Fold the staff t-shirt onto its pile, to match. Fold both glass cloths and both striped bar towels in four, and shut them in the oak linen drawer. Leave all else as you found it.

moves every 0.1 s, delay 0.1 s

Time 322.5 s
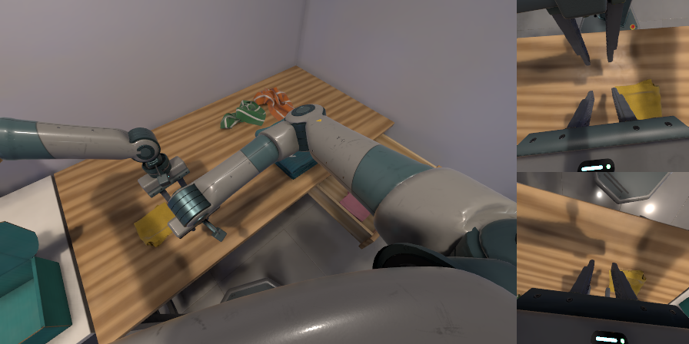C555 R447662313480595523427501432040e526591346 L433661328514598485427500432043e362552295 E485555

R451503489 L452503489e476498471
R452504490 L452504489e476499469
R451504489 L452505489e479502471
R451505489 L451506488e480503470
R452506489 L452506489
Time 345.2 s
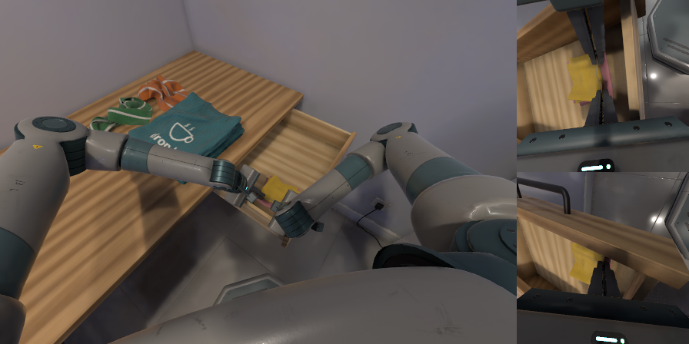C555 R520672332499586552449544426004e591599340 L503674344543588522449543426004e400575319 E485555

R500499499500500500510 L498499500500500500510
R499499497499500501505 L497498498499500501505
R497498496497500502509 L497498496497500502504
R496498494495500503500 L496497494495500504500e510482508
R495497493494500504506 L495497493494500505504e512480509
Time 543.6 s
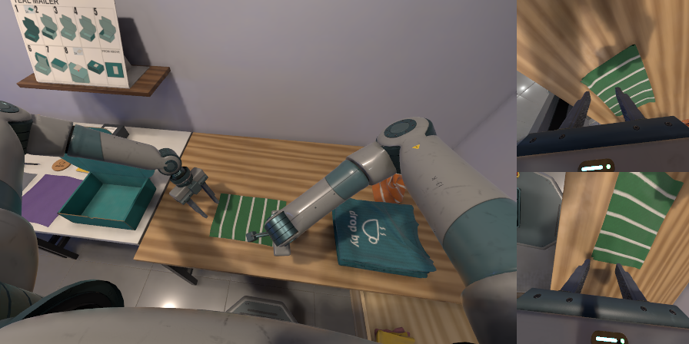C552 R518686319508595529493472596066e580578328 L454682348533593485558492581065e374564328 E508552

R490501499504484494505 L513498514501512506505
R489501500504483494500 L513498514501512506500
R489501500504483494504e482503502 L513498513501511506505
R489501500504484494500e483504501 L513498512501511506500
R489501499504484494505e482504501 L513499511501511506505
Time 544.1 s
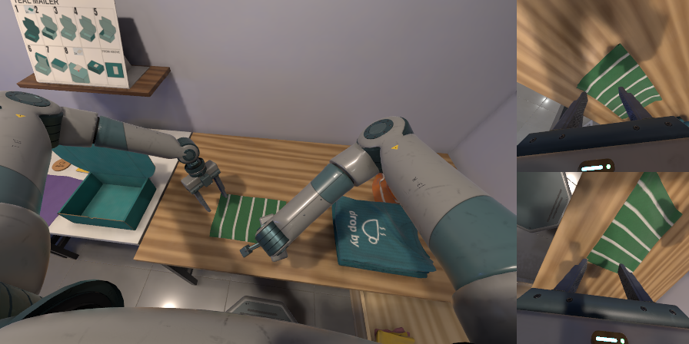C552 R513687319508593536466468589075e570580329 L460682354522596481572497569075e386565336 E508552

R489501500504484494500e484505500 L514499509501512506500
R488501501504484494503e488509498 L514500509501512505503
R488502501504484493500e484508498 L514500508502513504500
R488502501505485491503e476505499 L514501508503514502503
R487503501505486490500e475508498 L515503507504515501500
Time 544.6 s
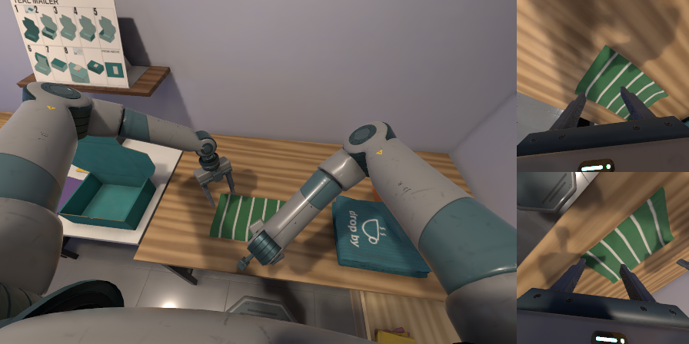C552 R507688320508589544442468575086e562583329 L466683358511597480584501554086e397565342 E508552

R487504502505486490503e480514495 L516504507504515501503
R487505501504486490500e486519493 L517507506503516501500
R487506502504486490503e486518493 L519508506503516501503
R488507502504486490500e482515493 L520511505503515501500
R487508503505486490503e481514493 L520512505504515501503
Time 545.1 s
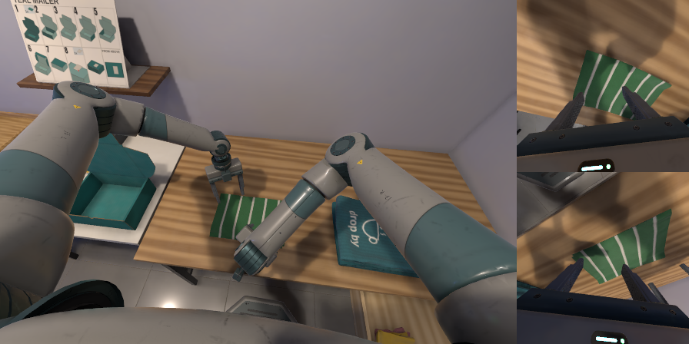C552 R502691322512585552423475559092e553589327 L473686362506598482595500532092e408567346 E508552

R486509503505486490500e484518491 L520514504504515501500
R485509503504486489503e487520490 L520514504504515501503
R485510503504486490500e489521489 L521516503504515501500
R486510503504486490503e489520489 L522517502504515501503
R486511503505486490500e485516490 L524518501503515501500
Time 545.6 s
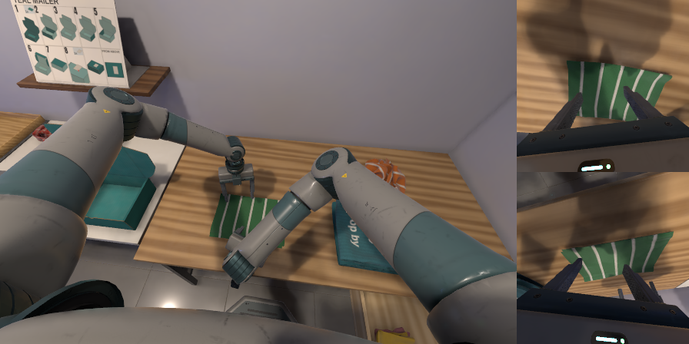C552 R495695324513579560409486539101e547598322 L482693364501599487600500509101e420572348 E508552

R485511503505486490503e485515490 L524518501503515500500
R485511504505487491500e489516489 L523518501503515500500
R487510503504488491500e493517489 L520517500504514500504
R490508502503490493500e495512492 L517513499503511501500
R493505502502493495500 L513510499502507501500
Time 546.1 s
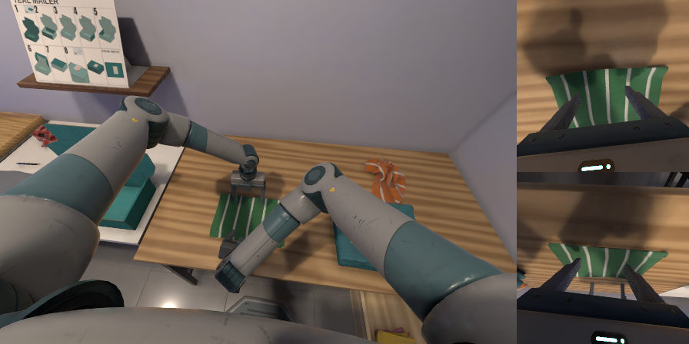C552 R489700326512574567402498520104e541605317 L491702364498600491599501487105e432578348 E508552

R496503500501496498500 L508505499501504500500
hold
hold
hold
hold
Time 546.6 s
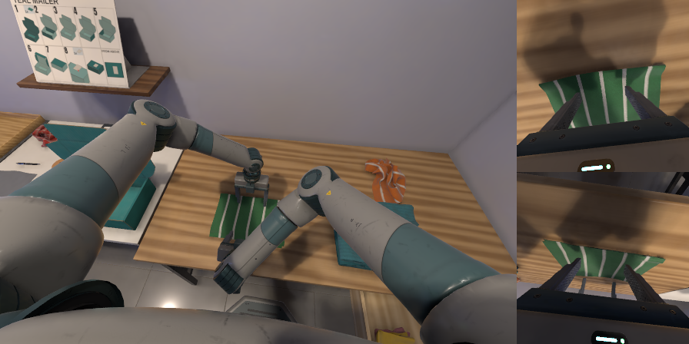C552 R487701326511573568401500516104e540606317 L493703364498600492599501484105e434580348 E508552

R501500500e504503499 L500500500
R502502501e508506498 L501501501
R502504502e510510496 L501504501
R503506503e510511495 L501506501
R502508502e507510495 L501508501
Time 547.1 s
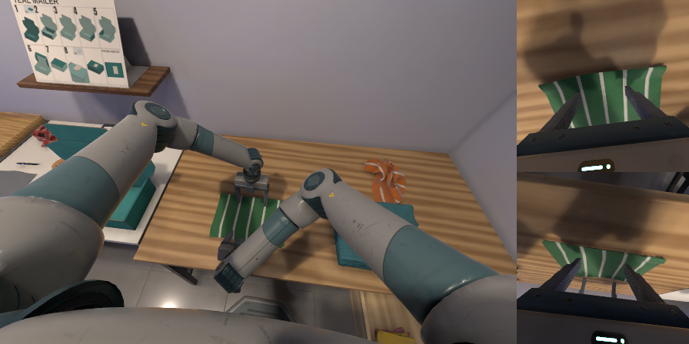C552 R488703327511573568401500517104e543608316 L493704365498600492599501484105e435581348 E508552

R502510501 L501509501
R501510500 L501510500
R501510499 L500510499
R500510498 L500510499
R500509498 L500509498
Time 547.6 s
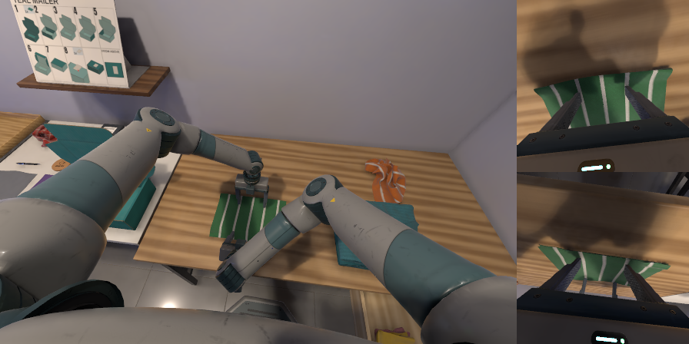C552 R488708328511573568401500517104e543612314 L493709365498600492599501484105e436585347 E508552

R500507499 L501507499
R501505500 L501504499
L501502499
hold
hold
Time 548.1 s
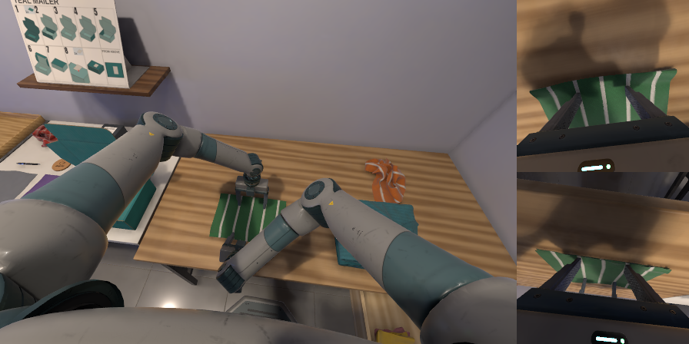C552 R488709328511572568401500516104e543613313 L493711366498600492599501484105e437587346 E508552

R502502499500500500492 L501501499500500501490
R502501499500500500490 L501500499500500501490
R502501499500500500490 L501500498500500501493
R503501498499500500490 L501500498501500501490
R503501498499500500490 L501500498501500501490
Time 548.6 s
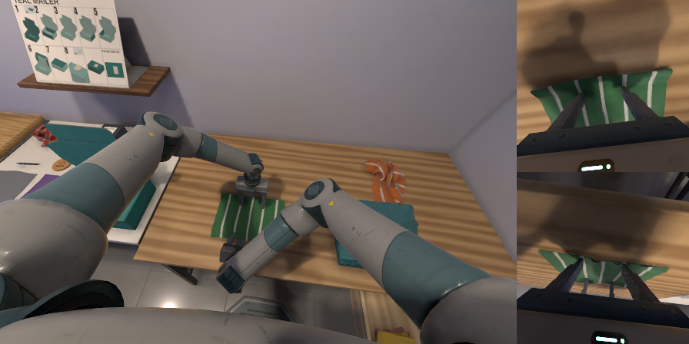C552 R488709328511572568401500516084e543613313 L494711366498600492599501484085e437587346 E508552

R503501498499500500490 L501500499500500501490
R503501498500500500490 L502500499500500500492
R503501499500500500490 L502500499500500500490
R503501499500500500490 L502500498500500500492
R503501499499500500490 L501500498500500501490
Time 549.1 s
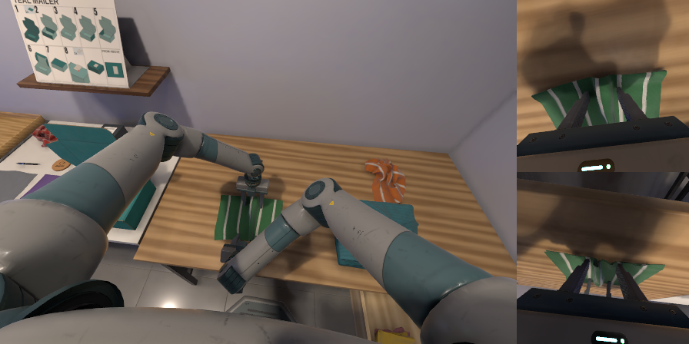C552 R489709328511572568401500516062e543613313 L494711366498600493599501484062e437587346 E508552

R503501499499500500490 L502500498500500501490
R503501499499500500490 L502500499500500501490
R503501499
R503501499500500500490 L502500499500500500490
R504501499
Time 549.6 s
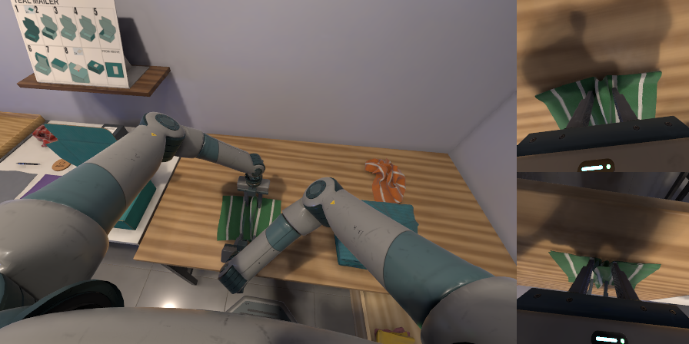C552 R489709328511573568401500516034e544612313 L495711366498600492599501484035e438587346 E508552

R504501499500501500492 L502500498500500500491
hold
R503501499499500500491 L502500498500500500492
hold
R503501498500500500492 L502500499500500500491
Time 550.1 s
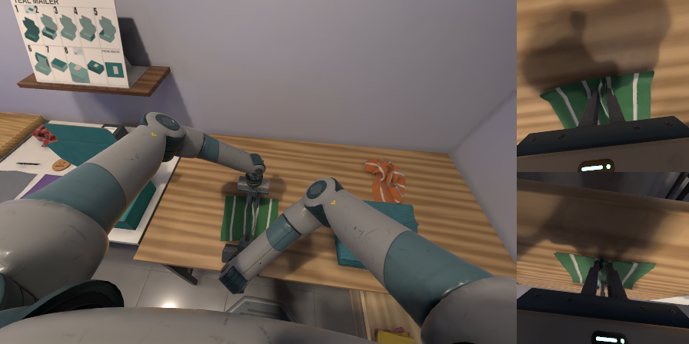C552 R490709327511573568401500516017e544612314 L495711365498600492599501484018e438587346 E508552

R504500498 L503500499
R504500498500500500495 L503500499500500500495
R504500499499500500495 L503500498500500500495
L502500499
hold
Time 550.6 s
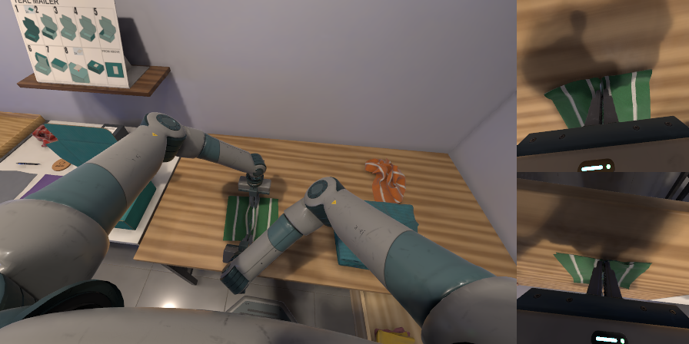C552 R491709327511572568401500516005e545612314 L496711365498600492599501484004e439587346 E508552

hold
R502500498500500500490 L501500499501500500490
hold
hold
hold
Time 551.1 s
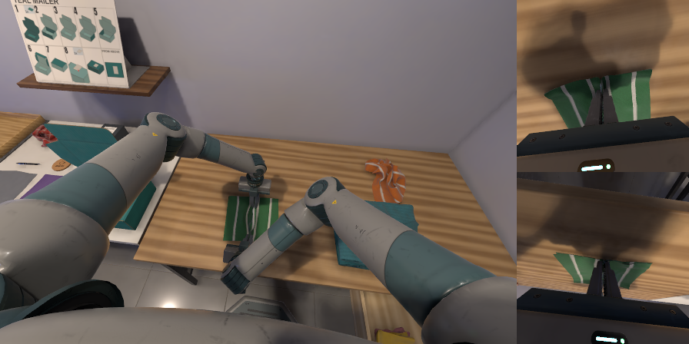C552 R491709327511572568401500516005e545612314 L496711365498600493599501484004e439587346 E508552

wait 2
R502496498 L501496499e503498501
R502491498 L501491499e503493503
R502482499 L502482499
R502475499 L502475499
R502470498 L502469499
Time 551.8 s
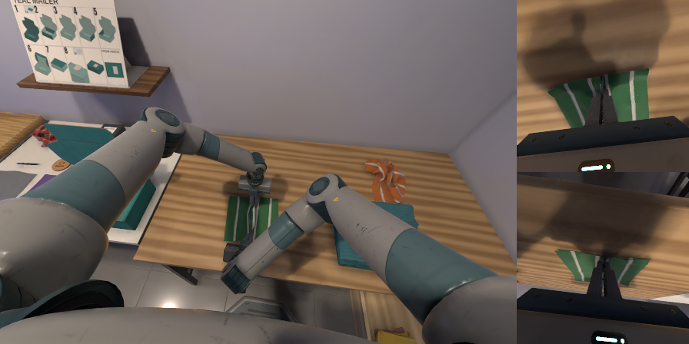C552 R491704327511573568401500516005e546610315 L496706365498600493599501484003e438582347 E508552

R503468498 L503467499
R503467498 L504466499
R504467499499500500500 L505467499e498479505
R506468500497500500500 L506468500e501479505
R508469501495501500500 L508468502e505480505
